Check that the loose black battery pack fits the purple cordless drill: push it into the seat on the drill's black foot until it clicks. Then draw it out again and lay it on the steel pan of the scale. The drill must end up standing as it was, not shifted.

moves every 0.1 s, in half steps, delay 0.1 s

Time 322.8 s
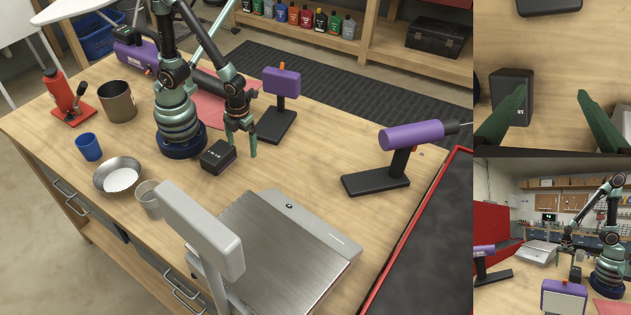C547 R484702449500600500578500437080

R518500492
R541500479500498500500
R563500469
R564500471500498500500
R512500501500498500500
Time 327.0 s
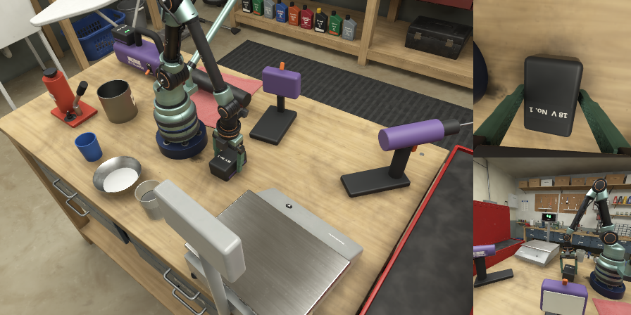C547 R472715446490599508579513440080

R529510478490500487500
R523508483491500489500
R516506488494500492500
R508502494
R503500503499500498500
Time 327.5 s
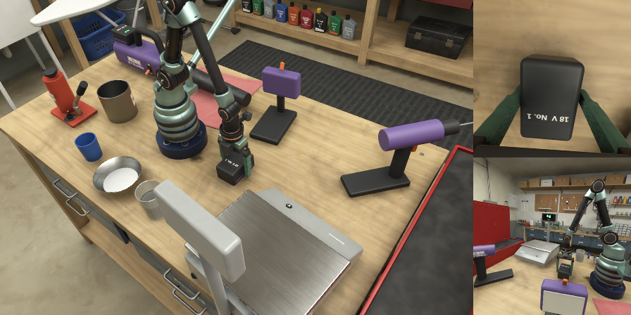C547 R479717441499600501579501439080

R503500512
R511500524
R519500531
R520500528
R515500522
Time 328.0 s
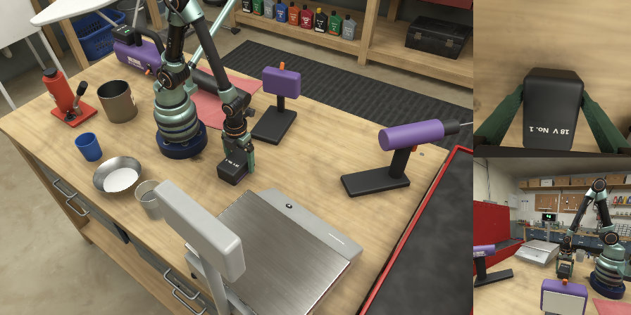C547 R482717447500600500579500439080

R508500512
hold
hold
R502500499500498500460
R502500499500498500460
R502500499500500500460
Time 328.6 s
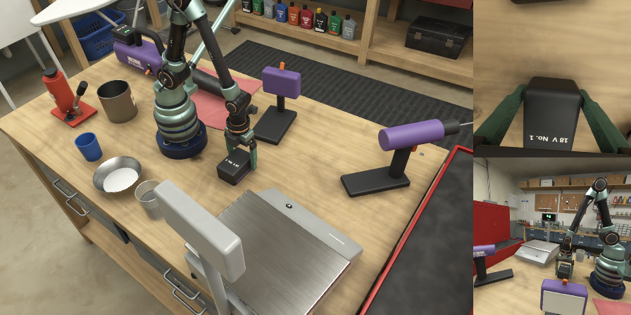C547 R483717449500600500579500439080

R502500499500500500460
R500500500500500500490
R500500500500500500490
R500500500500500500490
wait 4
R509484500499494498500
R520468500497484495500
R539460498493468490500
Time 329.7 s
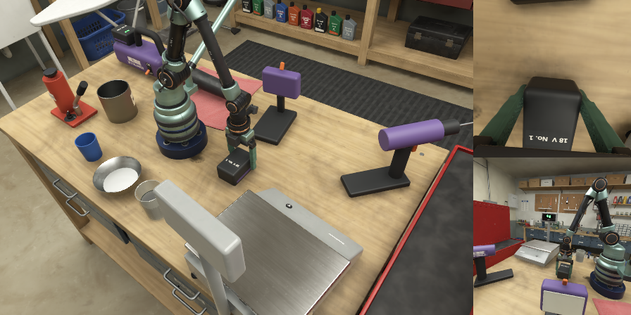C547 R484716449500600500580500441072

R556462498489454485500
R573466497483442477500
R585472494475434470500
R588476490470432468500
R588478486466432469500
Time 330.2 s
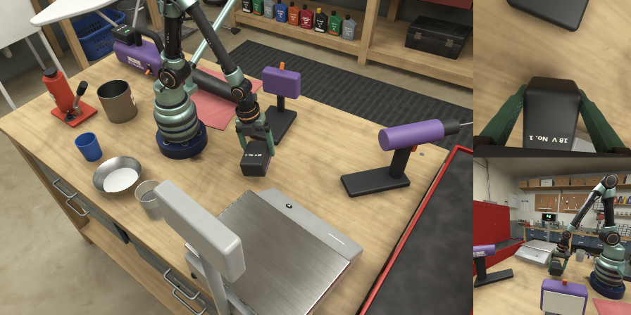C547 R500707448519598491596479482072

R588480477461434474500
R590482470460436479500
R591486463458436491500
R588490457459436501500
R587492454463438510500
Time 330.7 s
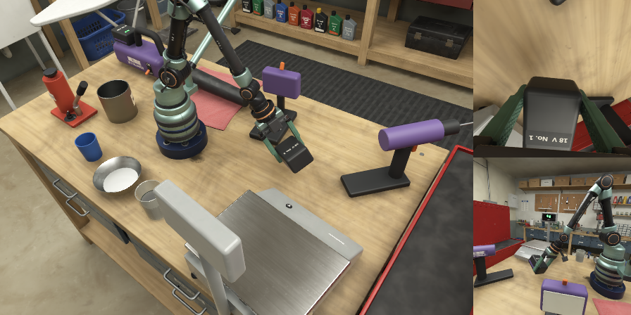C547 R524703442547586480581467549072

R584496453467438520500
R579498452475438531500
R573500453483440539500
R562498458489446538500
R550498466496452535500
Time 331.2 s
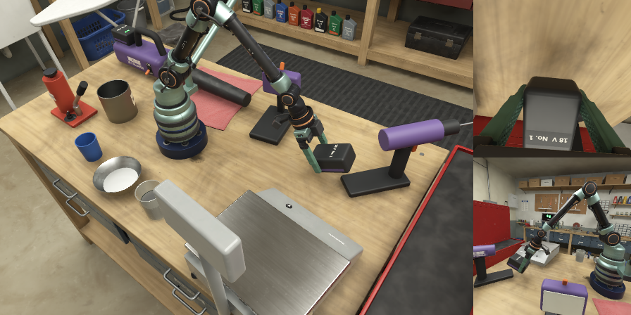C547 R546703431537592484542499591072

R546496470500456533500
R541494474503462530500
R540492477505466524500
R536490479505468520500
R536490481505470515500
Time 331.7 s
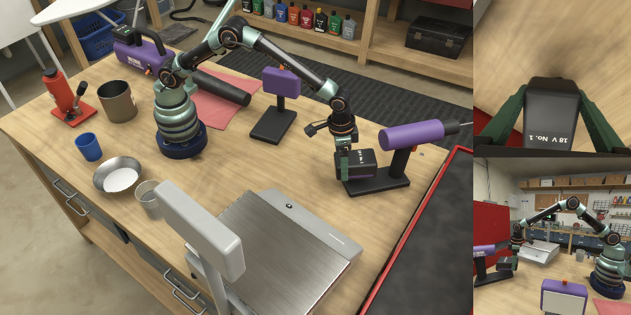C547 R557703423511599495503505600072

R532492483503474512500
R525496488503482507500
R518498492502488504500
R511498495
hold
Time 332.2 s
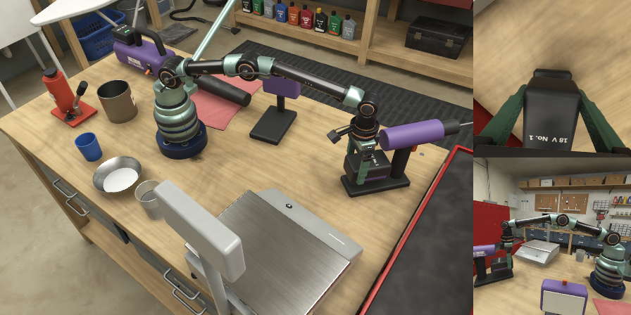C547 R564702420500600500482500598072

hold
hold
hold
R503506501
R503516503
R504522505500498500500
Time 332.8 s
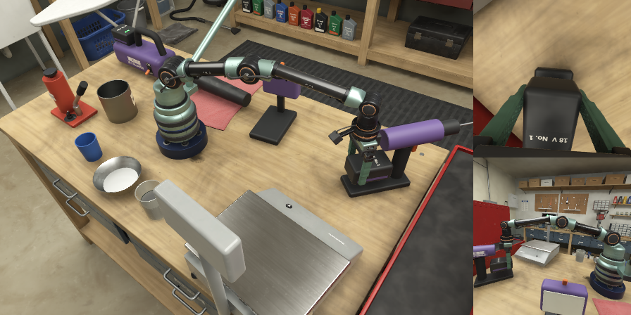C547 R564703420500600500482500598072

R506520504
R506520504499498498500
R503518503
R501518502
R502518499
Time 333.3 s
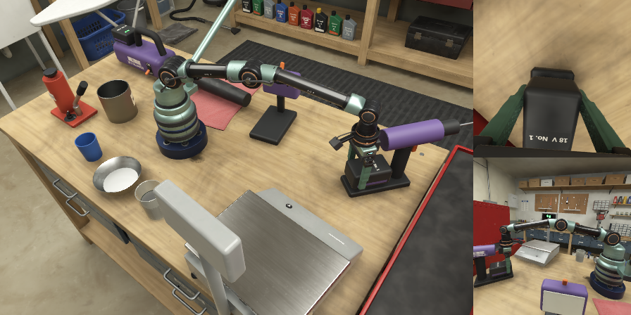C547 R565709421500600500480500598072

R500516500
R498516501
R496516502
R496520502
hold
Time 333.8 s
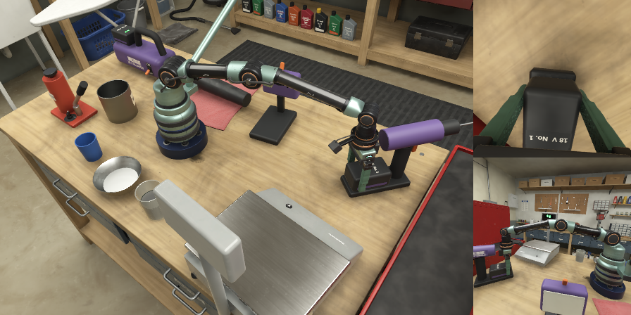C547 R565711421501600500480501598072

hold
R495528503
R495532503
R495534503
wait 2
R495510503
R495492503
R494484501
R497482497
hold
